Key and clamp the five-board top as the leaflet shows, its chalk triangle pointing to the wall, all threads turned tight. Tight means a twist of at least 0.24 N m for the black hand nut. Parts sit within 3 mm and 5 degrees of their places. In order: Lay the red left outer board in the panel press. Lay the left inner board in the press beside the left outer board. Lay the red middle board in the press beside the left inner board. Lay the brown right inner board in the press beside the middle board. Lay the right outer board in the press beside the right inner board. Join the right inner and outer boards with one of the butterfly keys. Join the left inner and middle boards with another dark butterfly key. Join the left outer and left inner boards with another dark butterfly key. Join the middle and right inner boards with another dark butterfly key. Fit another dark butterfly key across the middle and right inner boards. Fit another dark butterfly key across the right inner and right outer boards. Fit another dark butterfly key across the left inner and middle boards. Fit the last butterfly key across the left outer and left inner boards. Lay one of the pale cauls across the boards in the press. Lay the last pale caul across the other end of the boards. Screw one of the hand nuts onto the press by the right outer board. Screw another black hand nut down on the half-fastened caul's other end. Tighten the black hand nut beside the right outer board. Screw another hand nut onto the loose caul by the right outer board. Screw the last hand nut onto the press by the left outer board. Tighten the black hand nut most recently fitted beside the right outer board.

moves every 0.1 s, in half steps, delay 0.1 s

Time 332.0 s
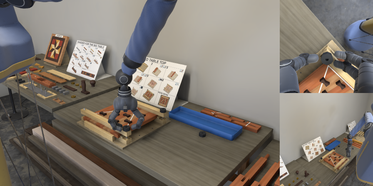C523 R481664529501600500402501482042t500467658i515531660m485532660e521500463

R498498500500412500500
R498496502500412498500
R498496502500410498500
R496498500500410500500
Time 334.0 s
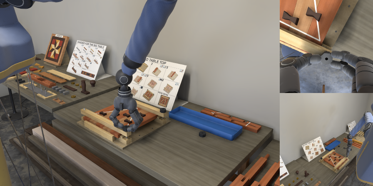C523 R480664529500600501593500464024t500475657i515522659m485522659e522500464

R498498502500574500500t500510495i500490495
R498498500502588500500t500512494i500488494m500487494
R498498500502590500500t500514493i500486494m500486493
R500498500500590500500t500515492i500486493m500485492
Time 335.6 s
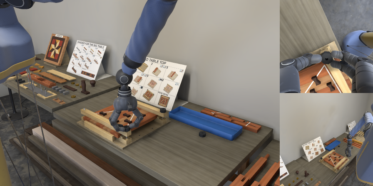C523 R480664529500600499401500490024t500476657i515522660m485522660e522500464

R498498494500590500500
R498498494500590500500
R496498494500592498500
R496498494500590498500
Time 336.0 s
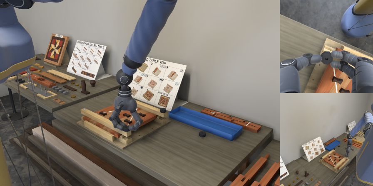C523 R480664529500600500418500557024t500476657i515522660m485522660e522500464

R496498494500588500500
R494498496500590500500
R494496496500590500500
R494496496498590500500
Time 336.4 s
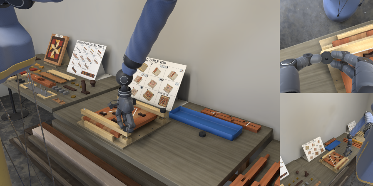C523 R480664529500600500473500596024t500476657i515522660m485522660e521500463

R494498496498590500500
R494498498500590500500
R494498498500592500500
R494498498500590500500
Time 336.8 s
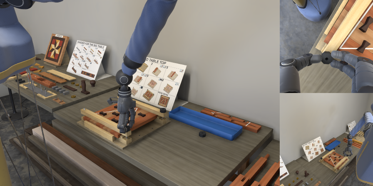C523 R480664529500600501551499586024t500476657i515522660m485522660e522500464

R494496498498588500500t500511495i500489494m500488494
R494496500498590502500t500504498i500496498m500496498
R494498500500584502500t500499500i500501500m500501500
R496498500500550500500t500498500i500502500m500502500
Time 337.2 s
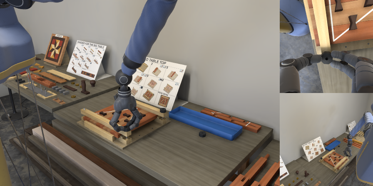C523 R480664529500600500591500542025t500475657i515522660m485523660e522500464

Rt500496500i500503500m500503500
R496498500500502500500t500495500i500504500m500504500
Rt500493501i500509500m500508500
Rt500495501i500507500e494504486
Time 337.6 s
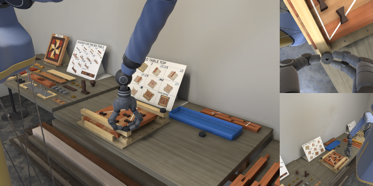C523 R479664529500600501596500528033t500471657i515526660m485527660e522500464

Ri500504500m500504500
hold
R498498498500488500500
R498498498500454500500
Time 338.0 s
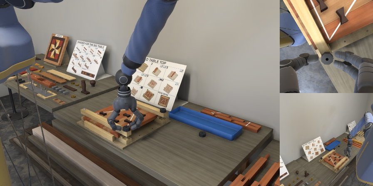C523 R479664529500600501595500530042t500467658i515532660m485532660e521501463

R498496498500424498500
R498496496500412498500
R498498496498410500500
R498498498498412500500
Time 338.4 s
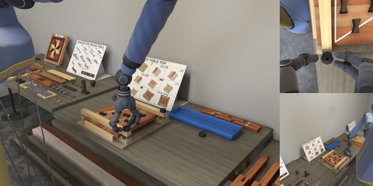C523 R480664529500600500563500577042t500467658i515532660m485532660e521501463

R498498500500412500500
R500498498500410500500
R500496498500410500500
R500496498500412500500
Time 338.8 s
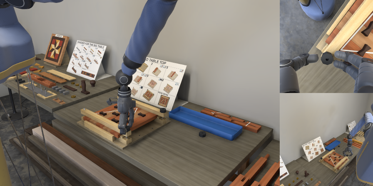C523 R480664529500600499499501600042t500467658i515532660m485532660e521500463

R498498498500412498500
R498498498500412498500
R500498500500410500500
R500496500500412500500
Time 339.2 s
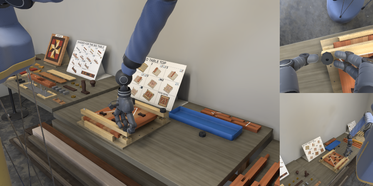C523 R480664529501600499436501577042t500467658i515532660m485532660e522500464

R500496500500412500500
R498498500500412500500
R498498500500412498500
R498498500500410498500
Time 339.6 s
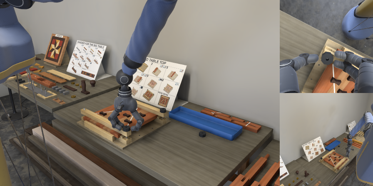C523 R481664529501600499402501518042t500467658i515532660m485532660e522500464

R498498500500412500500
R498496502500412500500
R500496502500412500500
R498498500500410500500
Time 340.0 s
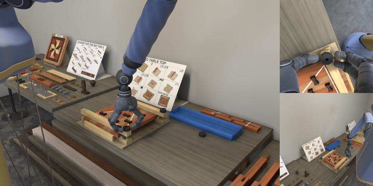C523 R481664529501600500413501451042t500467658i515532660m485532660e522500464

R496498500500410498500
R496498500500412498500
R498496500500412500500
R496496500500410500500
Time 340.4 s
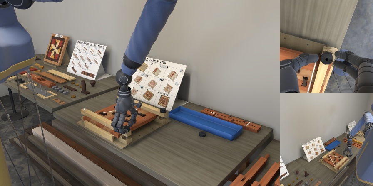C523 R481664530501600500464500407042t500467658i515532660m485532660e522500465

R496498500500412500500
R496498500500412500500
R496498500500412500500
R496498500500412500500
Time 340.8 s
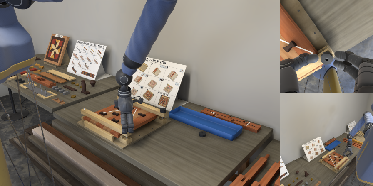C523 R480664530501600500532500405042t500467658i515532660m485532660e522500465

R496498498500412500500t500508500i500494500m500494500
R496496498500412500500i500488500m500488500
R496496500500424500500
R496496500502456500500i500495500m500495500
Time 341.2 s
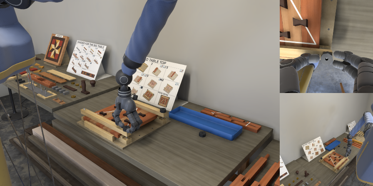C523 R480664530500600500584500446029t500473658i515524660m485525660e522500465

Rt500498500i500500499m500499499e494506486
R498498500t500505497i500495497m500494497
Rt500510494i500490495m500490495e496510490
Rt500512494i500489495m500488494
